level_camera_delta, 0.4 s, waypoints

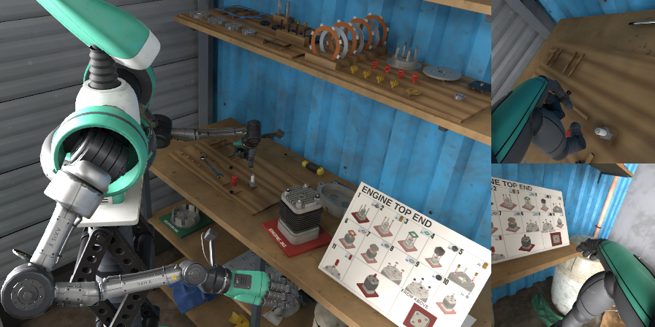R 98 872 824, 47 81 35, 88 -39 -27, 96, tips 15 -21 118, 21 115 119, 4 116 120, -12 116 116, -28 111 97. L 53 935 1529, 0 100 1, 23 1 -97, 12, tips 17 -28 106, 17 -66 107, 6 -44 74, -10 -40 65, -22 -39 60. Base. Camera 1038, 2 52 85, 100 -5 0

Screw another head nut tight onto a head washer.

R500500500500500500499t500500500i500500500m500500499r500500500l500502499 L440540570500431500501t500500500i500500500m500499499r500500499l501500500 B500500500
